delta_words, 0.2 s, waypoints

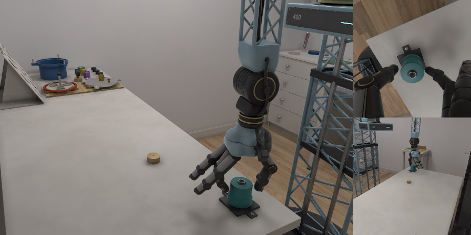R 188 473 694, 0 100 0, -99 0 -11, 69, tips 0 -47 176, 30 122 159, 0 45 178, -30 125 157. Base. Camera 539, 1 38 92, 100 -3 0

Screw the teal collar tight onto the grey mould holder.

R away 1 tipaway 0 open 1t500500500i500503497m500500500r500499501 B500500500
